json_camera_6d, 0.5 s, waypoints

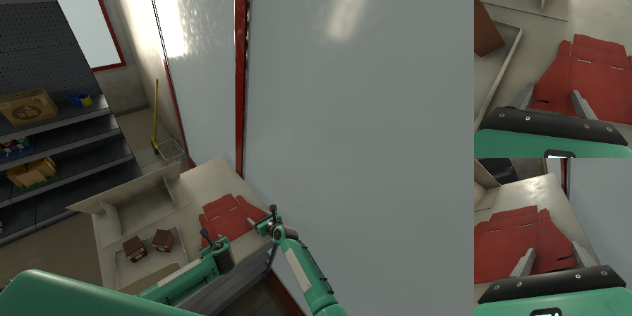R 96 274 936, -42 -9 90, 86 -35 36, 77. L -112 360 848, -32 15 94, 86 -38 35, 79. Base. Head 12 44. Camera 866, 0 -72 -70
{"right": {"position": [0.096, 0.274, 0.936], "rotation": [-0.288, -0.931, -0.224, 0.862, -0.354, 0.361], "gripper": 0.077}, "left": {"position": [-0.112, 0.360, 0.848], "rotation": [-0.407, -0.914, 0.004, 0.857, -0.380, 0.347], "gripper": 0.079}, "base": [0.000, 0.000, 0.000], "head": [0.210, 0.769]}

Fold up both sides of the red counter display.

{"right": {"position": [0.095, 0.281, 0.940], "rotation": [-0.304, -0.929, -0.213, 0.860, -0.363, 0.359], "gripper": 0.076}, "left": {"position": [-0.104, 0.353, 0.850], "rotation": [-0.296, -0.952, 0.073, 0.852, -0.229, 0.470], "gripper": 0.076}, "base": [0.000, 0.000, -0.001], "head": [0.209, 0.770]}
